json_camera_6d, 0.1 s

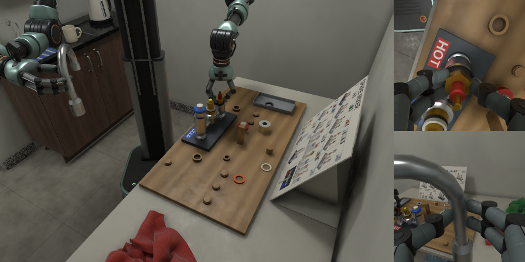R -342 -129 723, 97 23 -5, -19 63 -76, 13, tips 0 -15 144, 12 15 145, -12 14 145. L 92 -127 1094, 2 77 64, 99 7 -12, 21, tips 0 18 144, 12 -20 146, -12 -19 146. Base. Camera 717, -3 -77 -64
{"right": {"position": [-0.342, -0.129, 0.723], "rotation": [0.142, -0.744, -0.653, -0.187, 0.628, -0.755], "gripper": 0.013, "thumb": [0.000, -0.015, 0.144], "index": [0.012, 0.015, 0.145], "middle": [-0.012, 0.014, 0.145]}, "left": {"position": [0.092, -0.127, 1.094], "rotation": [0.141, -0.633, 0.761, 0.990, 0.071, -0.124], "gripper": 0.021, "thumb": [0.000, 0.018, 0.144], "index": [0.012, -0.020, 0.146], "middle": [-0.012, -0.019, 0.146]}, "base": [0.000, 0.000, 0.000]}

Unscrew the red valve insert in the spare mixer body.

{"right": {"position": [-0.342, -0.130, 0.723], "rotation": [0.141, -0.743, -0.654, -0.187, 0.629, -0.754], "gripper": 0.000, "thumb": [0.000, 0.016, 0.125], "index": [0.012, -0.014, 0.131], "middle": [-0.012, -0.015, 0.129]}, "left": {"position": [0.092, -0.129, 1.095], "rotation": [-0.365, -0.585, 0.725, 0.931, -0.249, 0.267], "gripper": 0.006, "thumb": [0.000, -0.015, 0.124], "index": [0.012, 0.010, 0.132], "middle": [-0.012, 0.010, 0.133]}, "base": [0.000, 0.000, 0.000]}
